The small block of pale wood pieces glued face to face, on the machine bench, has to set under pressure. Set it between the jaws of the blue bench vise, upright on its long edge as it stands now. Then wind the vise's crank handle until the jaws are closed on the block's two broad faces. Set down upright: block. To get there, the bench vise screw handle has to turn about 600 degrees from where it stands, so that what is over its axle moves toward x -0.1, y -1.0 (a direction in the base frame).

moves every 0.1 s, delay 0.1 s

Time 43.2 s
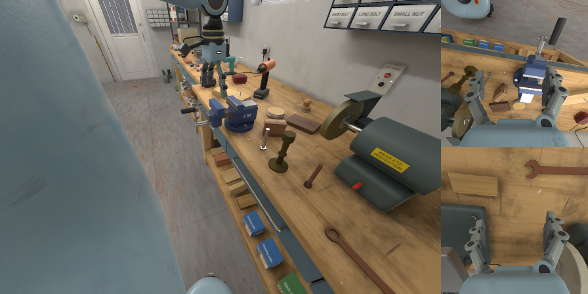C542 R626573236500600499451501587104e560542198 L494549385499600500450500587104e423472358

hold
L502500500500499499500e497507499
L504502501501497498500e496519497
L510505504502493496500
L517509507504490494500
L525513508505487493500
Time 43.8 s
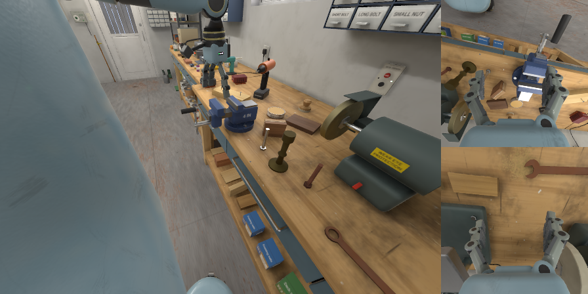C542 R626573236500600499451501587104e560542198 L498551387504600502443501582104e422488355

L532515509505485494500
L539516509505483494500
L543517509505482495500
L546518508505482497500
L548518506504482498500
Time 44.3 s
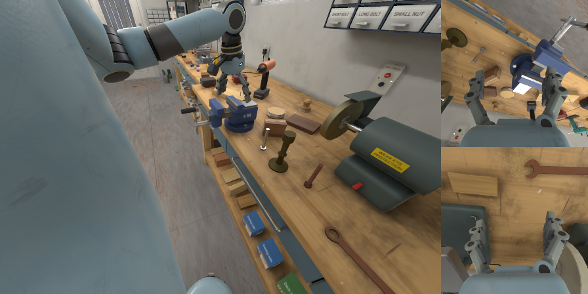C542 R626573236500600499451501587104e560542198 L514559391511599511424501565104e436516349

L549518505504482498500
L550518505504482498500
L551518506504482498500
L551518506505483498500
L549517506505484499500
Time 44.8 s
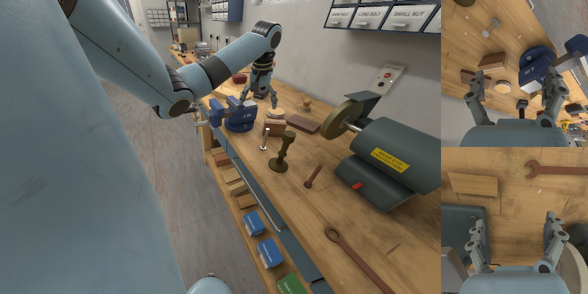C542 R626573236500600499451501587104e560542198 L542570394509598520407501537104e476533336

L546516506505485499500
L540513506505487499500
L532511505504490499500
R499499499 L524508503503493499500
L516506502503495499500
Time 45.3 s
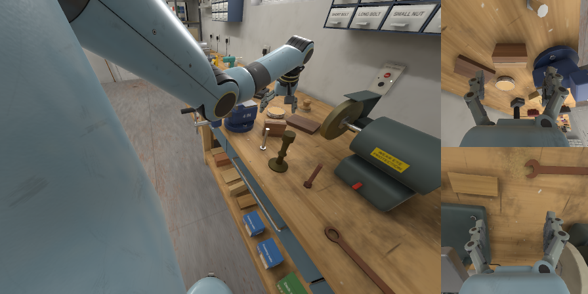C542 R626573236500600499451501587104e560542198 L559576396505596527402499519104e495530331

L508503501502497499500
L503501501
hold
hold
hold
L499507501
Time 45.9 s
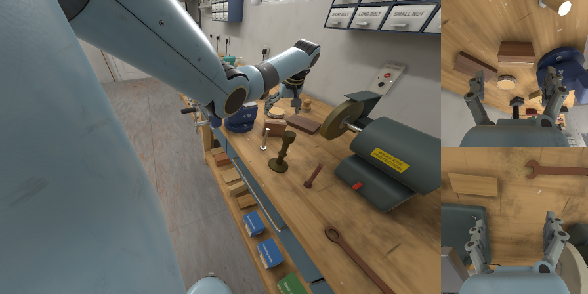C542 R626573235500600499451501587104e560542198 L563577397505596529401500515104e499527330

L499515502
L499524503
L500527504
L500527504
L500523504
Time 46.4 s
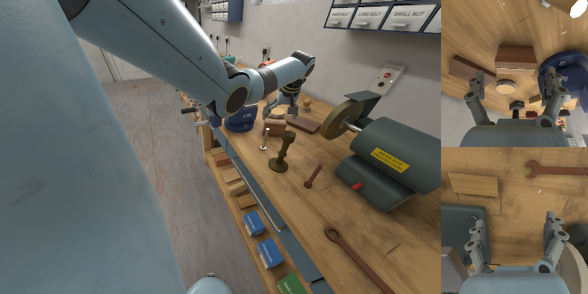C542 R626573235500600499451501587104e560542198 L563587398504596529401500515104e501526330

L500519504501499500500
L500517504
L500514503
L501510503
hold
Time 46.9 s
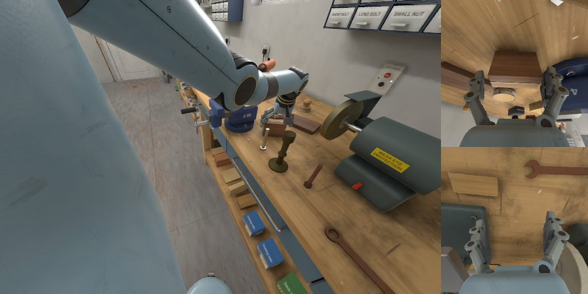C542 R626573235500600499451501587104e560542198 L563597400504596529401500514104e505522331

L500501500
hold
L499500499500500500460
L500499500500500500460
L500499500500500500460
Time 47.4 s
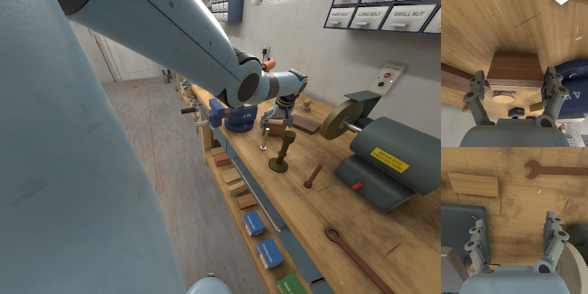C542 R626573235500600499451501587104e560542198 L563598400504595529401500514099e505522331

L500499500500500500460
L500499500500500500490
L500499500500500500490
L500499500500500500490
hold
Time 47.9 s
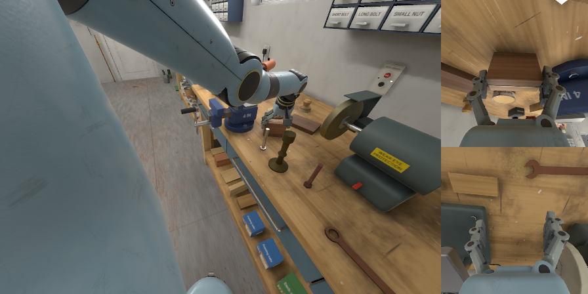C542 R626573235500600499451501587104e560542198 L563597400504596529401500514095e505521331

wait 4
L499499499
hold
L499498499
hold
hold
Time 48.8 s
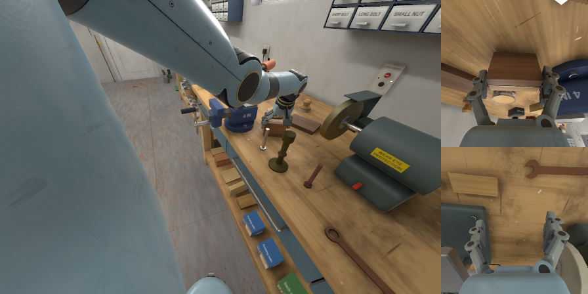C542 R626573235500600499451501587104e560542198 L563597400504596529401500514095e505522331

hold
R500497500 L500497500
R500491500e500491500 L500490500e500491500
R500483500e500483500 L499483500e500483500
R499480500e499479500 L500479500e500478500
R499485499e499484500 L499483499e500483500
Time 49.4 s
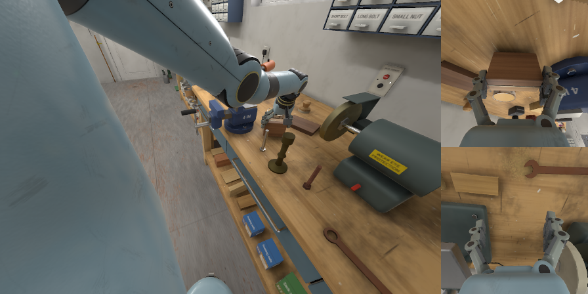C542 R626573236500600499451501587104e560542198 L563597400504596529401500514095e505522331

R499492499e499492500 Le500491500
hold
hold
hold
hold
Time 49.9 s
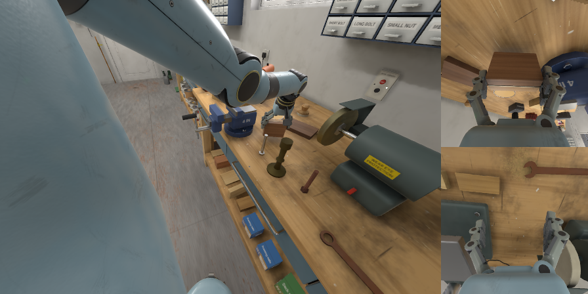C542 R626573235500600499451501587104e560542198 L563597400504596529401500514095e505522331

L498490500500501500500
L495479500500502500500
L492466501500504500500
L489457502500505500500
L489448503500506500500
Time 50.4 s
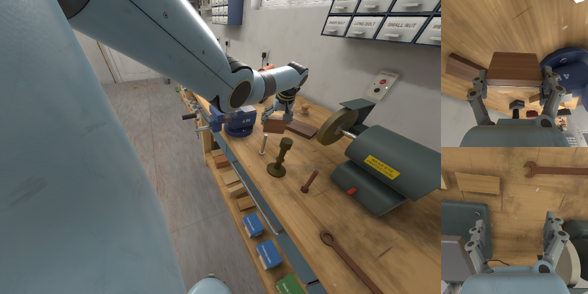C542 R626573236500600499451501587104e560542198 L561588401505596529402500518095e498527331

L488443503500506500500
L485442504500507500500
L481445505500509501500
L473456507499514501500
L466468510499517500500
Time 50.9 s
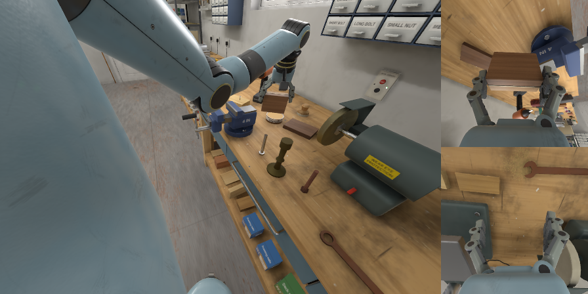C542 R626573236500600499451501587104e560542198 L554561403509595529405500531095e489526338

L461484511500520500500
L460495511500520500500
L461502510500520501500
L462502510500520500500
L462502510500520500500
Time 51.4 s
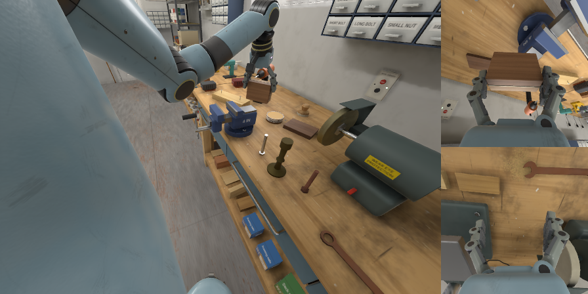C542 R626573235500600499451501587104e560542198 L536556408518596523421500561095e465524346

L461501510500520500500
L461501510500520501500
L462502510500520501500
L464503509500519500500
L467504508500517500500
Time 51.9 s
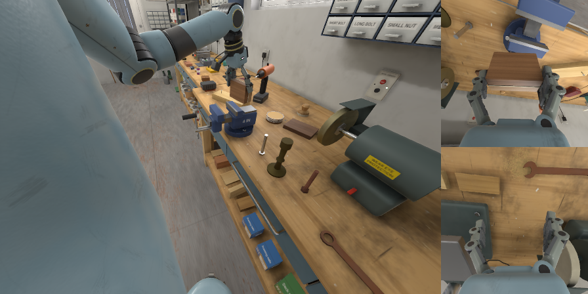C542 R626573236500600499451501587104e560542198 L517557413525596516447500585095e443514352

L472509507500514500500
L479515505500510500500
L489517502500505500500
L496513500
L499507499500500501500
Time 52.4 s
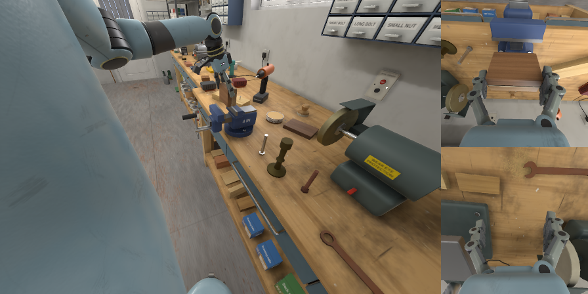C542 R626573235500600499451501587104e560542198 L506563416528595510463501593095e436511352

hold
L500499500
hold
hold
L498504500
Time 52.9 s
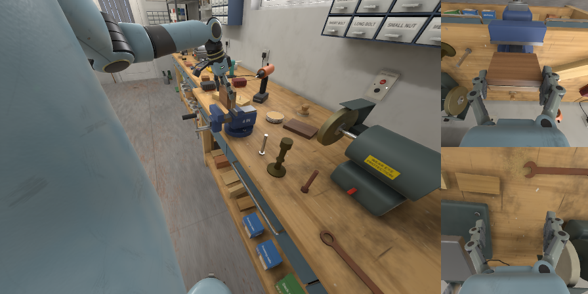C542 R626573236500600499451501587104e560542198 L506565416527596510463500593095e436511352

L496508501
L496513501
L498514501
L500515500
L500514500
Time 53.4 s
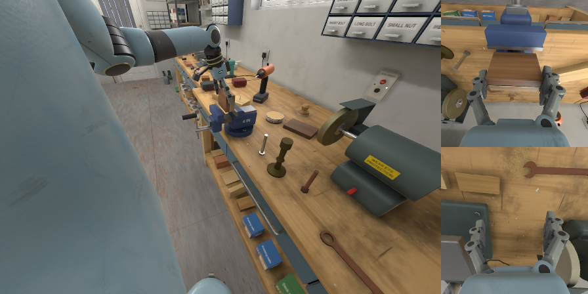C542 R626573236500600499451501587104e560542198 L505570417527596510463500593095e438514350

L500513499
L500510500
L500506499
hold
hold
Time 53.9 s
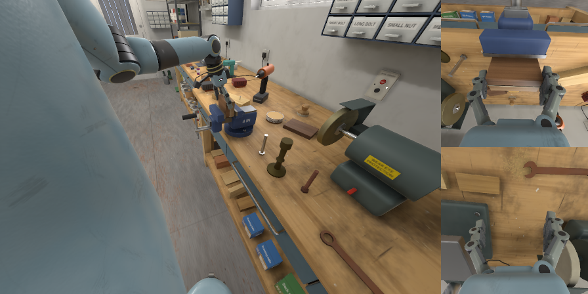C542 R626573235500600499451501587104e560542198 L505576416527596510463500593095e439517349

hold
L499499500
L499501500
L500503500
L500505499
L500505500
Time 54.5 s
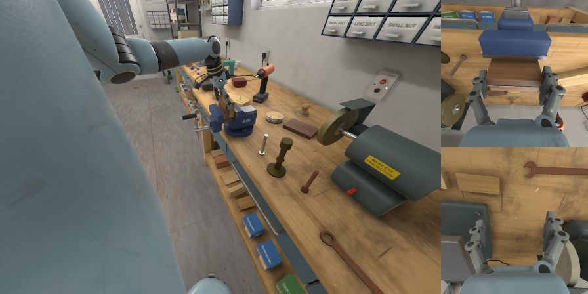C542 R626573236500600499451501587104e560542198 L505577416527596510463500593095e439517349

L499505500
L500505500
L500505499
L500505499
L500505499
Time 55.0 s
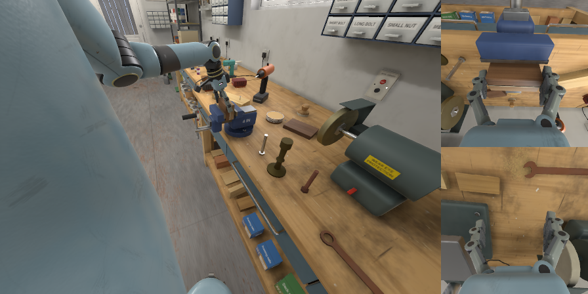C542 R626573236500600499451501587104e560542198 L505580417527596510463500593095e440519348

L500506499
L500499499
hold
hold
hold
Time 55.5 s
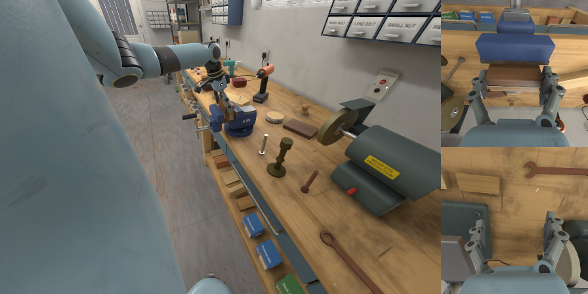C542 R626573235500600499451501587104e560542198 L505580416527596511463500593095e440519348

hold
hold
L500499500500500500510
hold
hold
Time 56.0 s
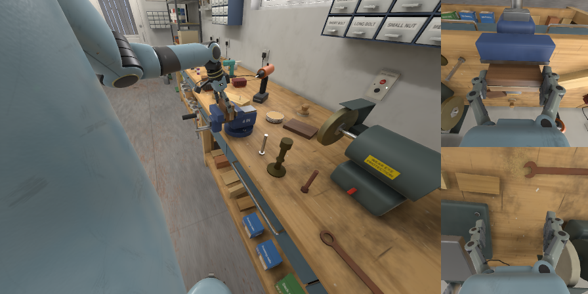C542 R626573235500600499451501587104e560542198 L505580417527596510463500593101e440519348

hold
L499497500
L498489500
L497478499501501500500
L496465497504502501500
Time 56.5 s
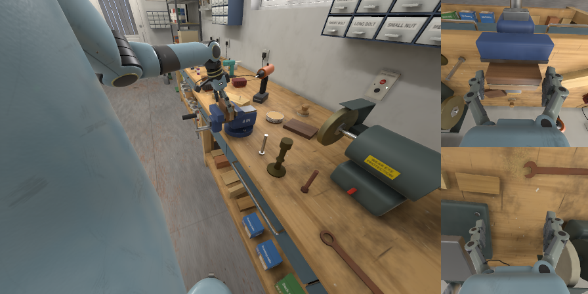C542 R626573236500600499451501587104e560542198 L505577417527596511463500593104e438516349

L494457495506502504500
L491453492510502507500
L489458491512502509460
L489468492515500510460
L489479497516497508460
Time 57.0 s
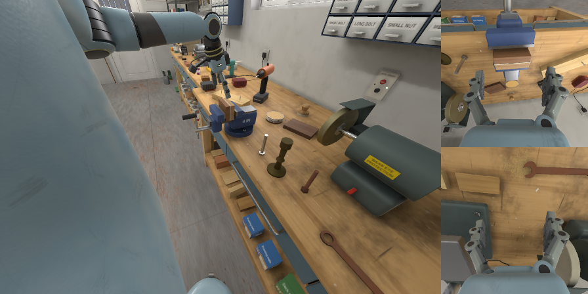C542 R626573236500600499451501587104e560542198 L502559414519595523467484593104e427503353

L490489503517496505460
L490495508517495503467
L491500512517495500500
L491502516517495498500
L490504519518496496500
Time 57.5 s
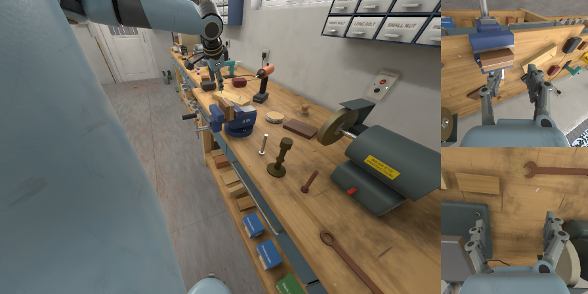C542 R626573236500600499451501587104e560542198 L496553417509584554462453580050e420487354

L488506521518497495500
L485509522518498494500
L482511523517499494500
L478514522516501494500
L473517520515502494500
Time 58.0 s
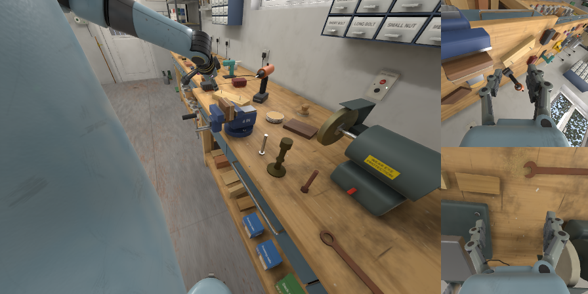C542 R626573236500600499451501587104e560542198 L490557427513565575455436562050e418485354

L469520515514503496500
L464522510512504497500
L460524506509504499500
L457525501507504500500
L455525497507504500500
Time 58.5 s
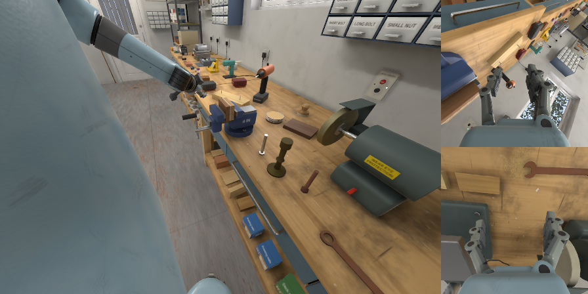C542 R626573236500600499451501587104e560542198 L472568435522545587454426550050e411491348

L454522492506504500500
L454519487506504499500
L459513483506505497500
L467507478507505493500
L476500474508506490500
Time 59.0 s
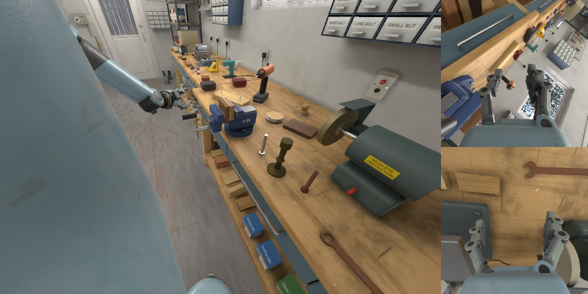C542 R626573236500600499451501587104e560542198 L451578429530534589456422545050e403493341

L484496472508507488500
L488495473506508489500
L489498475505507491500
L489501480503506494500
L490503485502504497500
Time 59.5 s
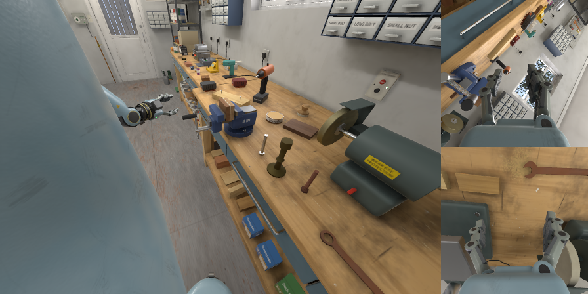C542 R626573236500600499451501587104e560542198 L442577416546519587448426543050e396497333

L493503491501503499500
hold
L499500499
hold
hold
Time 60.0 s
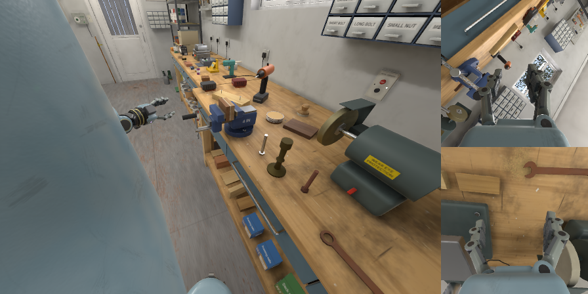C542 R626573236500600499451501587104e560542198 L440578412549517586448427544050e395498331

L502499500502500502500
L503499500503501505500
L505499500504501508500
L507498499505501510500
L508498499507501512500
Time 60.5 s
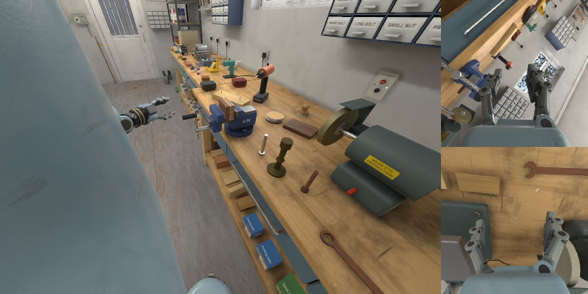C542 R626573236500600499451501587104e560542198 L441578413549517586455421541050e396498331

L509498500507501512500
L515498503505501509500
L523499507503501505500
L526499509
L524499509
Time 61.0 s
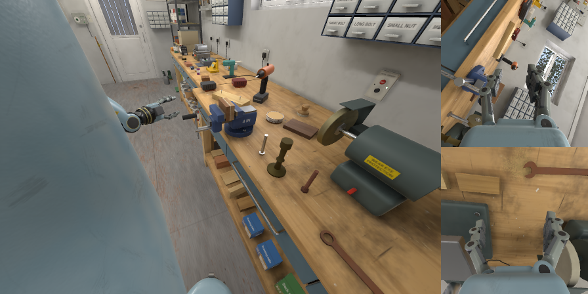C542 R626573236500600499451501587104e560542198 L449577414547516587468412534050e397501332

L518499507
L512500503
L509499493
L509498483
L510500474
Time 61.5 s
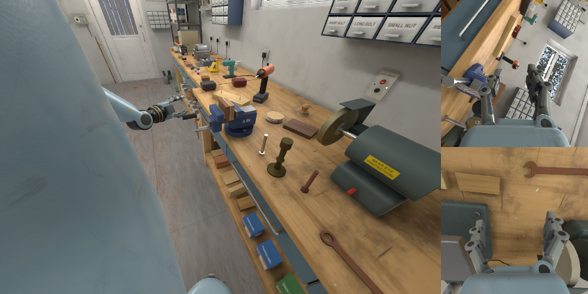C542 R626573236500600499451501587104e560542198 L457577416547516587468412534050e399503332

L512503469
L515509463
L518515458
L519521456
L518526458
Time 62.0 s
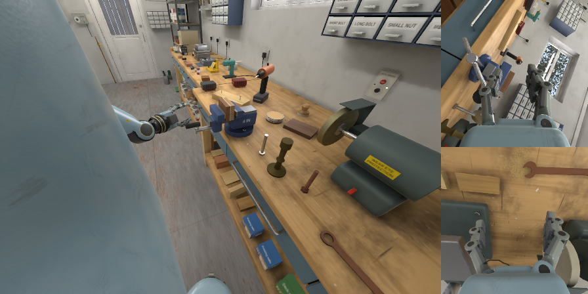C542 R626573235500600499451501587104e560542198 L463581400547517587468412534050e395508323

L515534465
L511542474
L505547490
L499548504
L494545517
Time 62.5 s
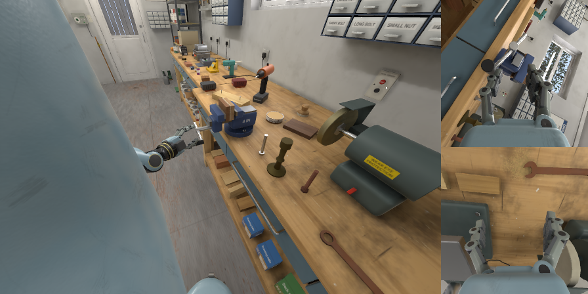C542 R626573236500600499451501587104e560542198 L470601385547516587468412534049e405534301

L490542525
L487532533499500501500
L484522538
L483508541
L483500540
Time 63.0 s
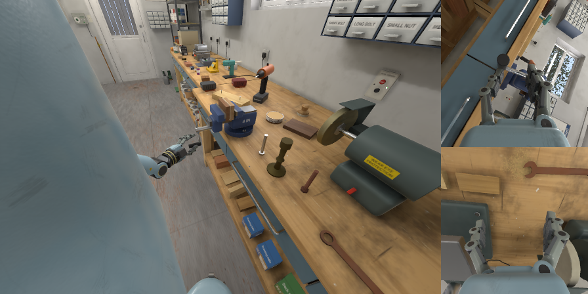C542 R626573236500600499451501587104e560542198 L464617400548516586468412534049e422542309

L485494537
L487492533
L488490530
L489489529
L489487529
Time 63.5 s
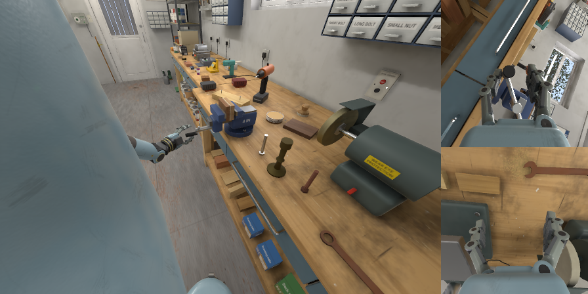C542 R626573236500600499451501587104e560542198 L457613417548517586468412535050e429540320

L489484528
L490481524
L492479519
L494477512
L497474507
